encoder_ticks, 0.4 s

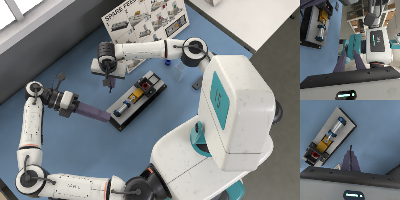R joints 95 -11 -95 52 -83 87 -76, 510 96 87, 2 1 -100, 66 75 2, 5. L joints 87 55 -91 81 -24 107 -10, 350 199 206, -67 -66 -34, -24 -24 94, 30. Torso joints 304. Base. Camera 0 277 1197, 30 -24 -92, -53 -85 4
3130,1924,964,2641,1102,3041,1187,5,3033,2669,1016,2965,1778,3264,1930,30,304,0,0,2048

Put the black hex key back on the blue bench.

3061,1902,931,2574,1081,2999,1197,0,3032,2669,1016,2965,1778,3264,1930,30,304,0,0,2048
